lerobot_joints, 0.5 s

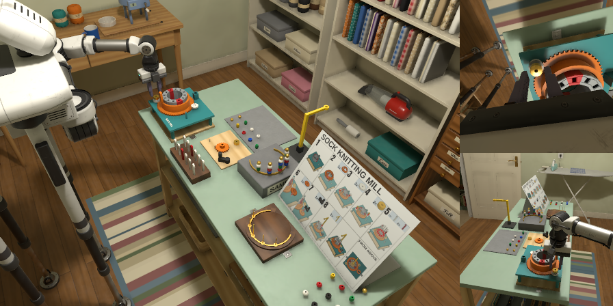R joints -92 108 81 120 70 88 -120, 593 197 124, 0 0 -100, 100 3 0, 29. Torso joints 547. Base. Camera 179 -1167 1083, 36 62 -69, 86 -50 0
{"j1.pos": -92.4, "j2.pos": 108.1, "j3.pos": 80.9, "j4.pos": 120.0, "j5.pos": 69.9, "j6.pos": 88.4, "j7.pos": -120.2, "grip.pos": 27, "t1.pos": 546.6, "forward.pos": 0.0, "left.pos": 0.0, "turn_left.pos": 0.0}

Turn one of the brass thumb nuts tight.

{"j1.pos": -92.6, "j2.pos": 111.2, "j3.pos": 85.8, "j4.pos": 121.2, "j5.pos": 69.8, "j6.pos": 82.5, "j7.pos": -160.5, "grip.pos": 27, "t1.pos": 547.0, "forward.pos": 0.0, "left.pos": 0.0, "turn_left.pos": 0.0}
